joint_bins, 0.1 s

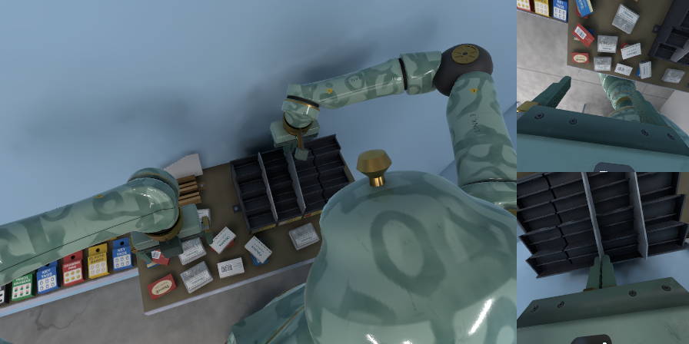R joints 103 36 -119 103 -114 76 -125, 464 -178 137, 10 -1 -100, 15 99 0, 2. L joints 117 45 -113 134 128 -90 101, 307 170 232, -4 0 -100, -15 -99 0, 110. Torso joints 445. Base. Camera 82 127 869, 42 -24 -87, -45 -89 3

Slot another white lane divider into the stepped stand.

128 128 128 128 128 128 128 0 128 128 128 128 128 128 128 255 128 128 128 128
